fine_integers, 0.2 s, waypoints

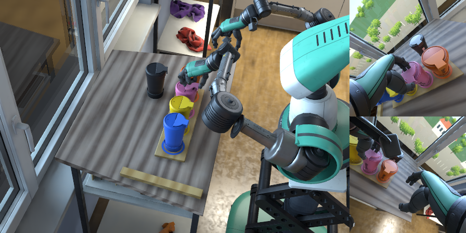R 391 -326 234, 0 0 -100, 100 0 0, 66, tips 15 7 124, 23 87 125, 6 88 125, -10 40 66, -22 39 59. L 481 -142 171, 5 0 -100, -100 1 -5, 41, tips 15 -19 124, 24 -75 125, 6 -75 125, -10 -42 56, -22 -42 51. Base. Camera 312 1131 1333, 12 -68 -72, -97 -23 5
39063,-32595,23408,22218,22171,5,6591,1492,665,12395,2336,8747,12507,596,8763,12526,-955,3976,6588,-2153,3930,5918,48130,-14241,17108,-21830,22005,-531,4105,1486,-1871,12410,2377,-7461,12545,642,-7493,12535,-1036,-4211,5616,-2198,-4154,5076,0,0,0

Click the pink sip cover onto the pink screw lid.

36237,-36183,24650,22226,22174,4,7017,1501,459,12415,2332,8953,12501,591,8979,12522,-961,4020,6545,-2137,3930,5921,48010,-14194,16453,-21850,21988,-523,2610,1536,-2621,12360,2377,-7061,12495,642,-7143,12485,-1057,-4233,5602,-2163,-4152,5062,-12,6,2
